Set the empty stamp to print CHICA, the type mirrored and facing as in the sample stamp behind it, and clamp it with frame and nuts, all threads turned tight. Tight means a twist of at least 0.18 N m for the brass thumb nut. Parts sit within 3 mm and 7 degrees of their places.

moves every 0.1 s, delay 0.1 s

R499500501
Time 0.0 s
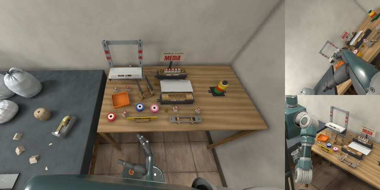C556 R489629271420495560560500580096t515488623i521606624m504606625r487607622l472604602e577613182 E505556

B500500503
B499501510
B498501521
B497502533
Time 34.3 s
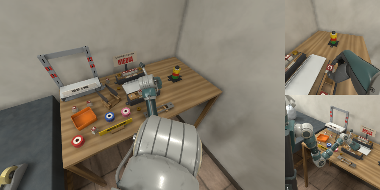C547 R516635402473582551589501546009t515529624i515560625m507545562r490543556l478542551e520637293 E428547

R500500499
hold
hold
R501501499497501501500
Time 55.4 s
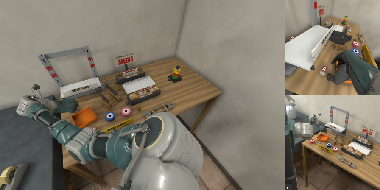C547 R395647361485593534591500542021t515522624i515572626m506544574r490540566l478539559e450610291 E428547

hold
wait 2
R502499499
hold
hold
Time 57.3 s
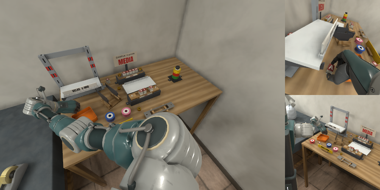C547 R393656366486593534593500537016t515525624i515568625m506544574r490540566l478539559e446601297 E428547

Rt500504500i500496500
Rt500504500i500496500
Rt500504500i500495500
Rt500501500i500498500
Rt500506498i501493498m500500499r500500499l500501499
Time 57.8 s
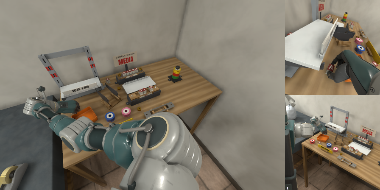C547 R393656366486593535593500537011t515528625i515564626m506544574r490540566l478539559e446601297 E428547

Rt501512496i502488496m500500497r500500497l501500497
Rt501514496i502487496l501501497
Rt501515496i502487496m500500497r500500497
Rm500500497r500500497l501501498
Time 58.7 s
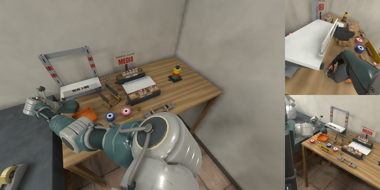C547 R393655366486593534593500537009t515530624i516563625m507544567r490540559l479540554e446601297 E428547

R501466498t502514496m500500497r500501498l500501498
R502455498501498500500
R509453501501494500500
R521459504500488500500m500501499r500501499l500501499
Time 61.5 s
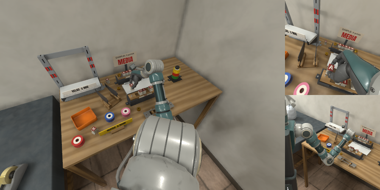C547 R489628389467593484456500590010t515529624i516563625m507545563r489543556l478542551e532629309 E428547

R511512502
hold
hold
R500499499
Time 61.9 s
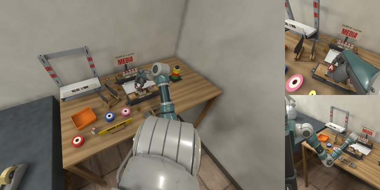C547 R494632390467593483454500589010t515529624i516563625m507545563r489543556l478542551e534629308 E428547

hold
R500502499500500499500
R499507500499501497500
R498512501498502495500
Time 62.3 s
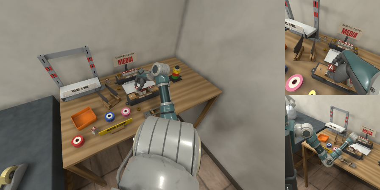C547 R494634391469594483454501589010t515529624i516563625m507545563r489543556l478542551e534629308 E428547

R498513500498501494500
R499512499499500494500
R499511499500500495500
R499509499500500497500
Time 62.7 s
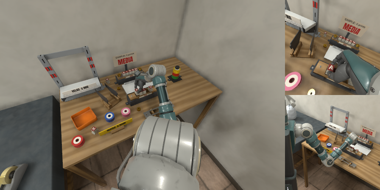C547 R493639391477595481455507589010t515529624i516563625m507545563r489543556l478542551e534629308 E428547

R499506499
R499502499500500499500t503514496i501487496
R498500499
R497499500
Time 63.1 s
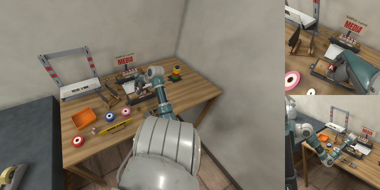C547 R493641391479596481456508589010t516529624i515563625m507545563r489543556l478542551e534629308 E428547

R497499500
R498500500500500501500
R500501499500500503500
R501502499501500505500
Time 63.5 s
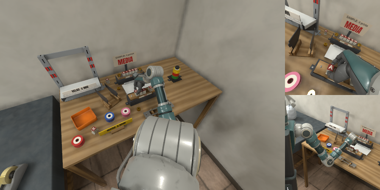C547 R492641391476595481455507589010t516529624i515563625m507545563r489543556l478542551e533629308 E428547

R502503499501500506500
R503504498501501507500
R504504498501501507500
R503503498501500506500
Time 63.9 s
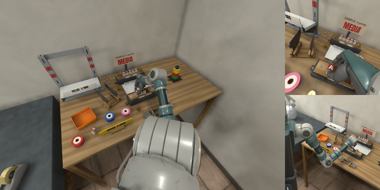C547 R493643391468593482456502590010t516530624i515563625m507545563r489543556l478542551e533631304 E428547

R502502498501500504500
R500501499
Rt501514496
hold
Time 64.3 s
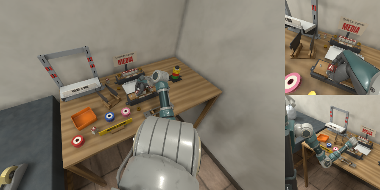C547 R494643391464592483455499590010t516529624i515563625m507545563r489543556l478542551e533631303 E428547

hold
R500501499t501507498i501493498
Rt501500500i500499500
Rt500499500i500501500
Rt500499500i500502500
Rt500498500i500502500
Rt500497500i500503500
Rt500495500i500505500m500498503r500498504l501498502
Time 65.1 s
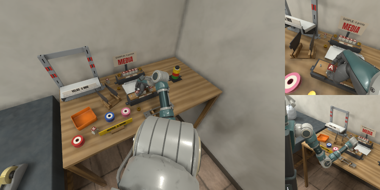C547 R494644391464592483456499590014t516527624i515566625m507545563r489543556l478542551e533631303 E428547

Rt499497500m500498507r500499503l500499503
Rt499498500m500498507r500498507l501498506
Rm500500506r500500504l500500504
R500493499500499500500m500501505r500500504l500500502
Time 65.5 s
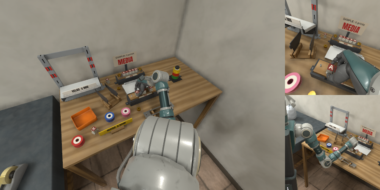C547 R494643391464592483456499590018t515523624i515571625m507543570r490541561l478540555e533631303 E428547

R500482499m500500502r500500502l500500502
R497476497501495500500m500501502r500500502
R492480492502488499500r500500502
R487488487503483498500l501500501
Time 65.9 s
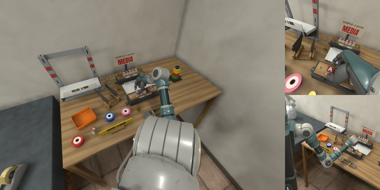C547 R492636390467592481448499585019t515523624i515571625m507544574r490541564l478540558e534629307 E428547

R484494485503482498500r500499501
R482497483503482498500t500499500i500501500
R481498483503482498500r500499501l500499501
R482499482503481499500
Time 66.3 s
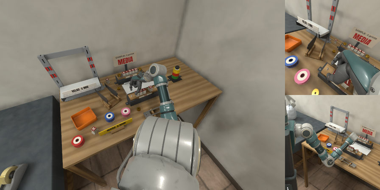C547 R485634383476594477427498568020t515522624i515571625m507544574r490540566l479540559e535627309 E428547

R482499483503481499500
R482499483503482498500
R481498483503482498500l501500500
R482498482503482499500
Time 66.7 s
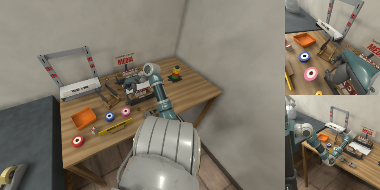C547 R479634377484596476413497549021t515522624i515572625m507544574r490540566l478539560e535626312 E428547

R482499482504482499500
R482499482504482499500t500499500i500501500
R482499482503481500500
R483500482503481500500
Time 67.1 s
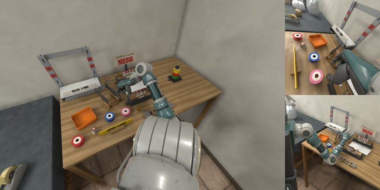C547 R471634369492597478403497523021t515522624i515572625m507544574r490540566l479539560e534625315 E428547

R482500482504482500500
R482500482504482500500
R483501482503482500500e503490513
R483502482503482500500e503489513
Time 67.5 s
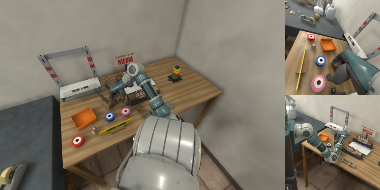C547 R463635361499598482400497491022t515521624i515573625m507544574r490540566l479539560e534622319 E428547

R484502482503482501500
R482501482503482502500
R482502482504482501500
R483502482504482501500
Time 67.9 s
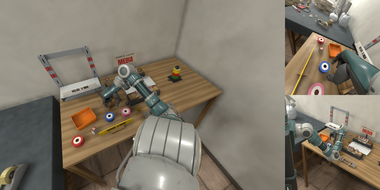C547 R455636354502599487406498465022t515521624i515573625m507544574r490540566l479539560e531620322 E428547

R484502482503481502500
R483503482503481502500e496490513
R483503482503482502500e496488515
R484503482503482502500
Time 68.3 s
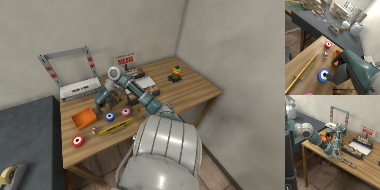C547 R448638347503600492420498440022t515521624i515573625m507544574r490540566l479539560e528616327 E428547

R484503481503482502500
R483503481503482502500
R483503481503482502500
R482506480503483502500
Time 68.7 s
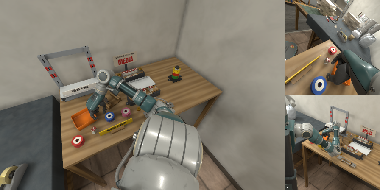C547 R441639340502600497439499421022t515521624i515573625m507544574r490540566l479539560e521615330 E428547

R479512478503485502500
R480515479502489502500
R485514484501493502500
R492509490
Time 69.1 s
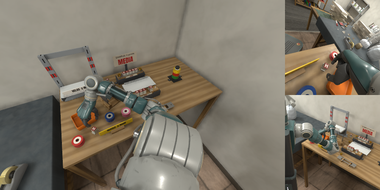C547 R433645333500600500453500412022t515521624i515573625m507544574r490540566l479539560e513617329 E428547

hold
R500500498
hold
hold
hold
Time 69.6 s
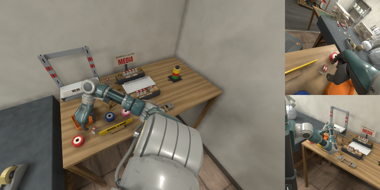C547 R432646331500600500454500411022t515521624i515573625m507544574r490540566l479539560e513617328 E428547

R504509497500499500500
R507519495500498500500
R507521495
R505516497500499500500
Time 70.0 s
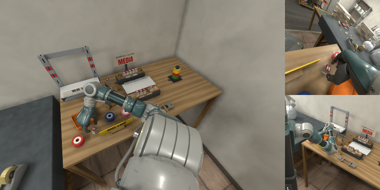C547 R434653330500600500456500410022t515521624i515573625m507544574r490540566l479539560e515619327 E428547

R502509498
hold
hold
Rt500503500i500497500
Rt500505500i500495500
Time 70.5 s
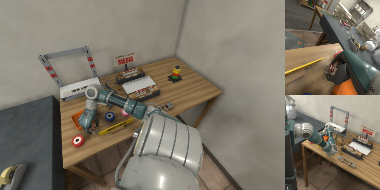C547 R434655330500600500456500410020t515523624i515571625m507544574r490540566l479539560e515619326 E428547

R501499499i500495500
Rt500504500i500495500
Rt500503500i500495500
Rt500503500i500495500
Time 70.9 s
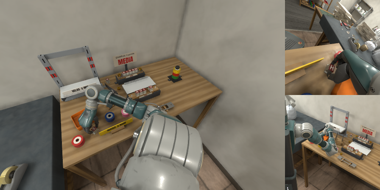C547 R434655330500600500456500410013t515527624i515566626m507544574r490540566l479539560e515619326 E428547

Rt500504500i500495500
Rt500501500i500497499
Rt500507498i501492497m500500499r500500498l500500499
Rt501512497i502488496m500500497r500500497l500500497
Rt501515496i502487496l501500497
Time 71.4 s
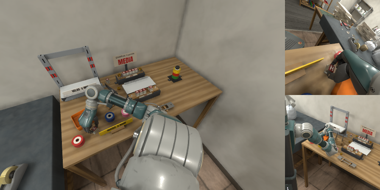C547 R434655330500600500456500410010t515528624i515563625m507544574r490540565l479539559e515619326 E428547

Ri502487496m500500497r500500497
Rm500500497r500500497l501501497
Rm500500497
Rm500500497r500500497l500500498
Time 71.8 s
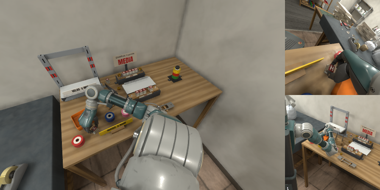C547 R434655330500600500456500410010t515529624i515563625m507544569r490540561l479540554e515619326 E428547

R501497499m500500497r500501497l500500498
R501487499
R501474499501501500500m500500497r500501497l500501498
R502461500501504500500
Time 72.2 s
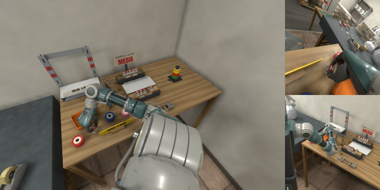C547 R434650330500600500456500410010t515529624i515563625m507544566r490541558l479540552e515618327 E428547

R505456503500507500500m500500497r500501498l500501499e507483516
R512465509499512500500e518483514
R519479515499517500500
R523490518500519500500m499501499r500502499l500501499
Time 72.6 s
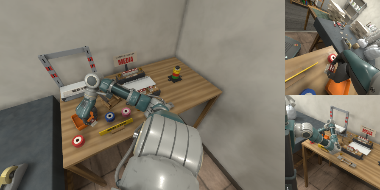C547 R440635335500600500438500421010t515529624i515563625m507544563r490542556l478541551e522613332 E428547

R523493519500519500500
R523494519500519500500
R523495519500519500500
R523495519500519500500
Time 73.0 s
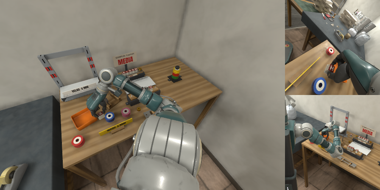C547 R448633342499600500421500439010t515529624i515563625m506545562r490543556l478542551e534613329 E428547

R523494519500519500500
R523494519500519500500
R523495519500519499500
R523496519500519499500
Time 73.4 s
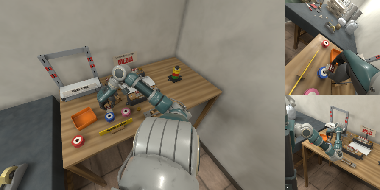C547 R458631351499600500407499464010t515529624i515563625m506545562r490543556l478542551e542614324 E428547

R522496519500519500500
R522496519500519500500
R523496519500519500500e508506488
R523497519500519499500
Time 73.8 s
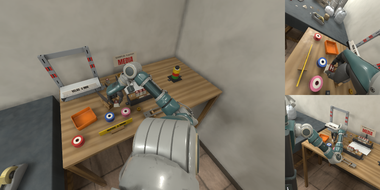C547 R468629361499600500400499496010t515529624i515563625m506545562r490543556l478542551e547616318 E428547

R522497518500519499500
R522498519500519500500
R522498519501519500500
R522499519500519499500
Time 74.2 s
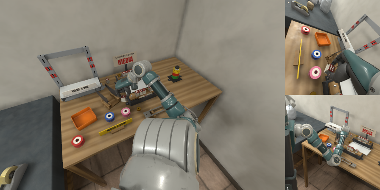C547 R477628369499600500402499520010t515529624i515563625m506545562r490543556l478542551e550618314 E428547

R522498519500519500500
R522499519500519500500
R522499519500519500500
R522499519500519499500
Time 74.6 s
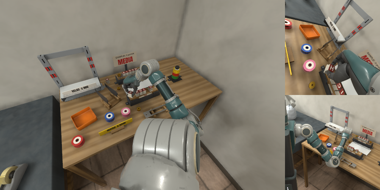C547 R486628378499600500412499547010t515529624i515563625m506545562r490543556l478542551e551619311 E428547

R522500519500519499500
R522501519500519500500
R522500519501519500500
R522500519501519499500
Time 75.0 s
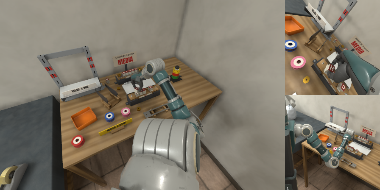C547 R496628386499600500429499570010t515529624i515563625m506545562r490543556l478542551e551620310 E428547

R522500519500519499500
R524504521500518500500
R525507522500515500500
R521509518500510500500
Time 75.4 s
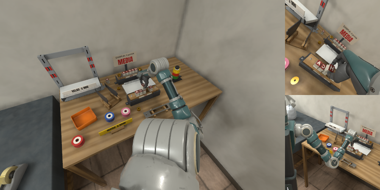C547 R506630396499600500449500586010t515529624i515563625m506545562r490543556l478542551e551620310 E428547

R514507513501505500500
R507504506501502499500
hold
hold
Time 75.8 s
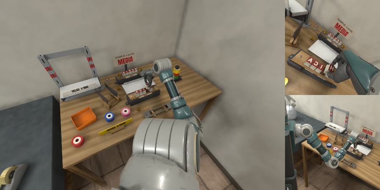C547 R510632399500600501453499588010t515529624i515563625m506545562r490543556l478542551e551619310 E428547

R499500499500500500500
hold
R498504500499501496500
R497508500499502493500
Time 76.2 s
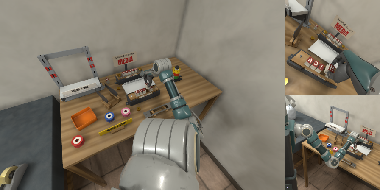C547 R510632400502600500454501589010t515529624i515563625m506545562r490543556l478542551e551619311 E428547

R497511500499502492500
R498513499499500493500
R498513499499500494500
R498512499500500495500
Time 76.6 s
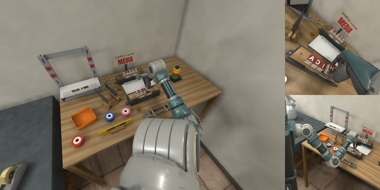C547 R510638400512599498455507589010t515529624i515563625m506545562r490543556l478542551e551618312 E428547

R499508499500500497500
R500504499t502515496
R499501500
R497500500
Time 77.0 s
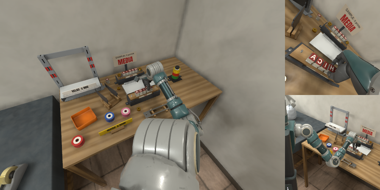C547 R509641400515599498456508589010t515529624i515563625m506545562r490543556l478542551e550619312 E428547

R497500500
R497499500
R498500499501500502500
R500501499501500504500
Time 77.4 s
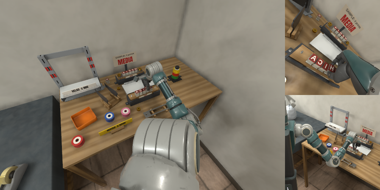C547 R508641400513599498455507589010t515529624i515563625m506545562r490543556l478542551e550619312 E428547

R502502499501500505500
R503503499501500506500
R503504498501500507500
R503503499501500507500
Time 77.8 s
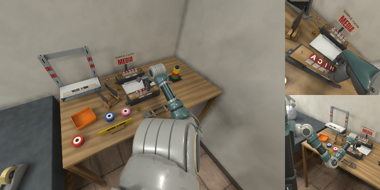C547 R510642400504600500455502589010t515529624i515563625m506545562r490543556l478542551e550621309 E428547

R502502499501500505500
R501502499501500503500
hold
hold
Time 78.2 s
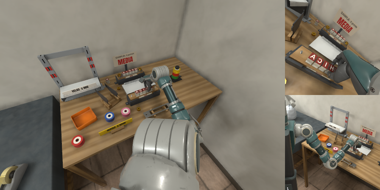C547 R510642400500600501455499589010t515529624i515563625m506545562r490543556l478542551e550622307 E428547

Rt501511497i501491498
Rt500504499i500497499
Rt500499500i500501500
Rt500499500i500501500
Rt500498500i500502500
Rt500498500i500502500
Rt500495500i500505500m500500502r500499501l500499501
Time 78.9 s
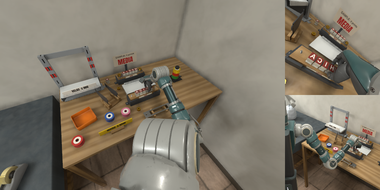C547 R510643400500600500455500589014t515526624i515565625m506545562r490543556l478542551e550622307 E428547

Rt500496500r500499502
Ri500504500m500498507r500498506l500499504
Rm500498508r500499504l501497505
R500497499m500499508r500499507l501499506
